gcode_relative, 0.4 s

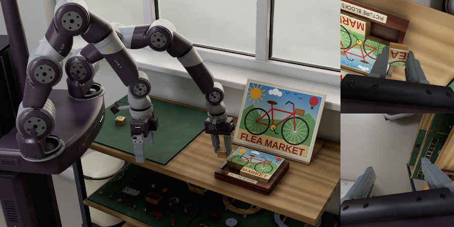R 342 -75 251, 0 0 -100, 0 100 0, 94. L 552 200 93, 13 -4 -99, -95 28 -14, 35. Base. Camera 739 -1333 1085, -21 85 -48, 98 21 -6

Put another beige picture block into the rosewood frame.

T1 G91 G1 X-0.1 Y-0.3 Z0.0
T2 G91 G1 X37.1 Y-33.9 Z-2.2 A-1.5 B-6.7 C-4.0 S28.6
